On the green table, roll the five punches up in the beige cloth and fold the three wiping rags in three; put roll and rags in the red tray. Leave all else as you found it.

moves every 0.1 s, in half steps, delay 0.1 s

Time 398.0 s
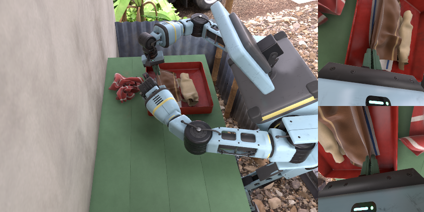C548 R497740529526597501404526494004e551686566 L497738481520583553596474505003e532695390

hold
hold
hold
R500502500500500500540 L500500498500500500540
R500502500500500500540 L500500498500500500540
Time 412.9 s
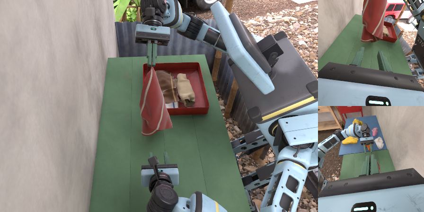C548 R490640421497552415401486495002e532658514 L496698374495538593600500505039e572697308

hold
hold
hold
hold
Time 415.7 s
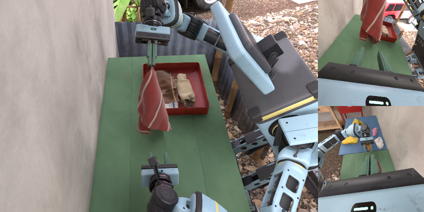C548 R490640421497552415401486494002e532658514 L496698373495538593600500505039e572697308

hold
hold
hold
hold
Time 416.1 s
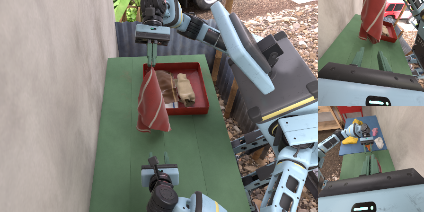C548 R490640421497552415401486494002e532658514 L496698373495538593600500505039e572697308

hold
hold
hold
hold
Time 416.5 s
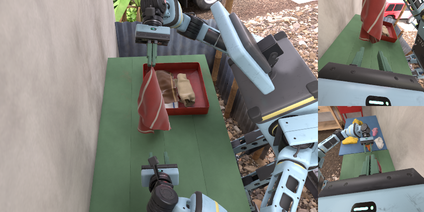C548 R490640421497552415401486494002e532658514 L496698373495538593600500505039e572697308

hold
hold
hold
hold
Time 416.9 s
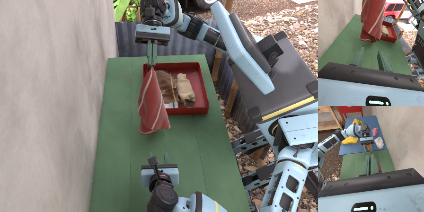C548 R490640421497552415401486494002e532658514 L496698373495538593600500505039e572697308

hold
hold
hold
hold
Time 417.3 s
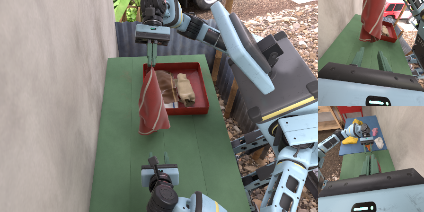C548 R490640421497552415401486494002e532658514 L496698373495538593600500505039e572697308

hold
hold
hold
hold
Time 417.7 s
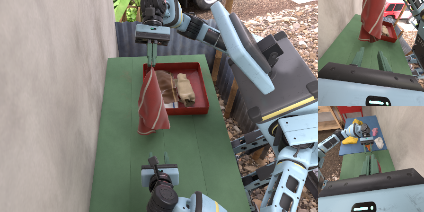C548 R490640421497552415401486494002e532658514 L496698373495538593600500505039e572697308

hold
hold
hold
hold
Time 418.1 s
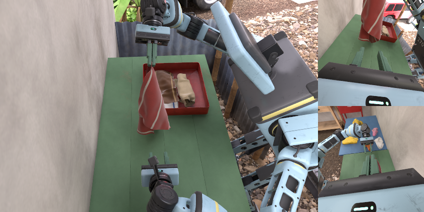C548 R490640421497552415401486494002e532658514 L496698373495538593600500505039e572697308

hold
hold
hold
hold
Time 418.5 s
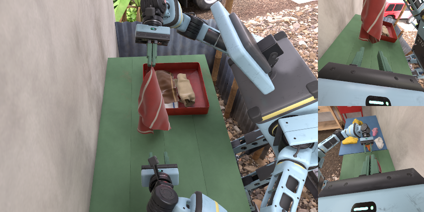C548 R490640421497552415401486494002e532658514 L496698373495538593600500505039e572697308

hold
hold
hold
hold
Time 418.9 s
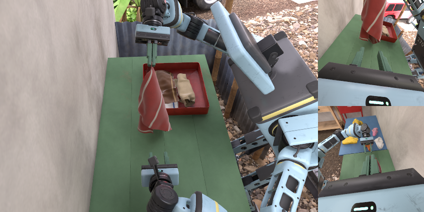C548 R490640421497552415401486494002e532658514 L496698373495538593600500505039e572697308

hold
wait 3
R504500500504496504500
R506502502510490508500
R510502502514486511500
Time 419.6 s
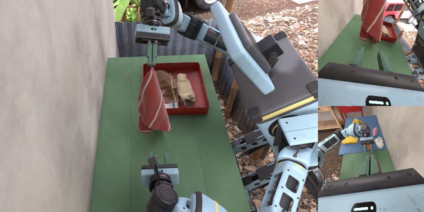C548 R491640421498554416402484492002e532657512 L496698374495538593600500505039e572697308

R510502502515484513500
R510504504517482515500
R512504505519480515500
R514504505519480515500
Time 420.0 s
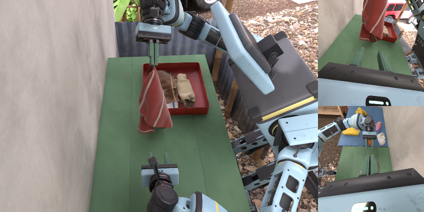C548 R492641422503562422405477479002e534654508 L496698373495538593600500505039e572697308

R514506505519478517500
R512506505519476519500
R512504505519476519500
R514502505519476519500
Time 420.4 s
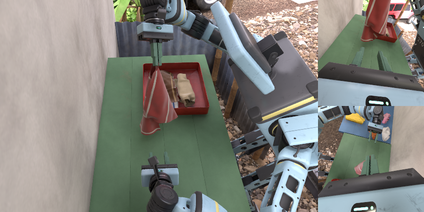C548 R495642423507575434415470457002e537648499 L496698374495538593600500505039e572697308

R514502507517476517500
R512504507515474517500
R510504504513474517500
R510502504509476514500
